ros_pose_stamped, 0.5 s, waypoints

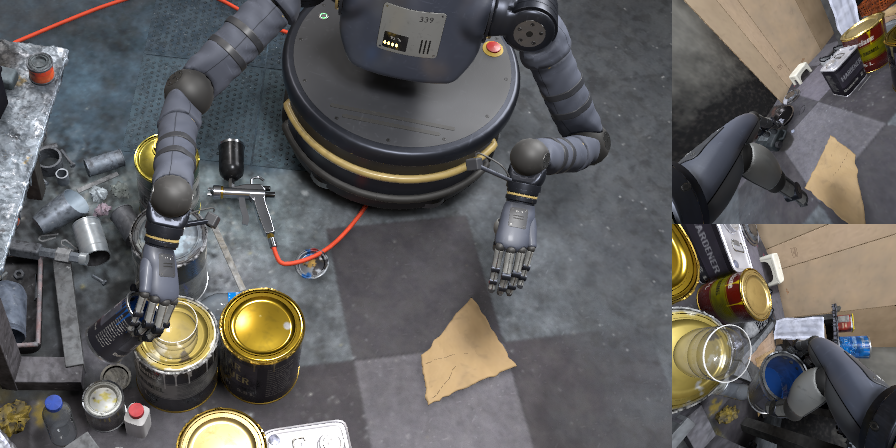R 776 -374 327, 36 -48 -80, 82 57 3, 72, tips 15 6 125, 22 92 125, 4 93 125, -12 86 122, -28 88 109. L 498 250 272, 26 0 -97, -97 0 -26, 96, tips 15 12 123, 21 -106 124, 4 -106 125, -13 -107 122, -28 -104 102. Camera 1608 -38 1976, -55 -2 -83, -17 98 9
right_pose: {position: {x: 0.7758, y: -0.3743, z: 0.3271}, orientation: {x: 0.445, y: 0.839, z: -0.135, w: 0.283}}
right_gripper: {position: 0.0717}
right_thumb: {thumb_x: 0.0154, thumb_y: 0.0059, thumb_z: 0.1246}
right_index: {index_x: 0.0217, index_y: 0.0923, index_z: 0.1251}
right_middle: {middle_x: 0.0039, middle_y: 0.0928, middle_z: 0.1252}
right_ring: {ring_x: -0.0124, ring_y: 0.0862, ring_z: 0.1217}
right_little: {little_x: -0.0277, little_y: 0.0875, little_z: 0.1091}
left_pose: {position: {x: 0.4981, y: 0.2502, z: 0.2719}, orientation: {x: -0.701, y: 0.701, z: -0.091, w: 0.092}}
left_gripper: {position: 0.0960}
left_thumb: {thumb_x: 0.0151, thumb_y: 0.0120, thumb_z: 0.1231}
left_index: {index_x: 0.0211, index_y: -0.1057, index_z: 0.1242}
left_middle: {middle_x: 0.0040, middle_y: -0.1062, middle_z: 0.1253}
left_ring: {ring_x: -0.0126, ring_y: -0.1069, ring_z: 0.1215}
left_little: {little_x: -0.0282, little_y: -0.1044, little_z: 0.1022}

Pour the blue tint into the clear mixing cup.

right_pose: {position: {x: 0.7681, y: -0.3633, z: 0.3287}, orientation: {x: 0.412, y: 0.792, z: -0.199, w: 0.405}}
right_gripper: {position: 0.0569}
right_thumb: {thumb_x: 0.0174, thumb_y: 0.0578, thumb_z: 0.1106}
right_index: {index_x: 0.0203, index_y: 0.0620, index_z: 0.1231}
right_middle: {middle_x: 0.0046, middle_y: 0.0755, middle_z: 0.1232}
right_ring: {ring_x: -0.0117, ring_y: 0.0806, ring_z: 0.1215}
left_pose: {position: {x: 0.4980, y: 0.2502, z: 0.2720}, orientation: {x: -0.701, y: 0.701, z: -0.091, w: 0.092}}
